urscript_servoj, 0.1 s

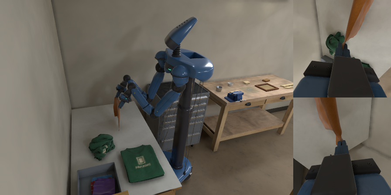R joints 14 11 129 7 -112 -100, 515 -299 270, 48 0 -88, 88 0 48, 2. L joints -39 24 115 -19 -114 -63, 514 -46 295, 49 0 -87, -87 0 -49, 6. Torso joints 748. Base. Camera 669 1450 1206, -23 -85 -48, -97 25 3
servoj([0.2463, 0.1994, 2.2554, 0.1219, -1.9617, -1.7448]) # right
rq_move(249) # right
servoj([-0.6763, 0.4165, 2.0077, -0.3398, -1.9893, -1.1019]) # left
rq_move(240) # left
set_torso([0.748])
set_base([0.000, 0.000, 0.0000])

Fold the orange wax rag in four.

servoj([0.2687, 0.1394, 2.3168, 0.1412, -1.9468, -1.7545]) # right
rq_move(246) # right
servoj([-0.7148, 0.3597, 2.0811, -0.3735, -1.9697, -1.0825]) # left
rq_move(242) # left
set_base([0.000, 0.000, -0.0003])
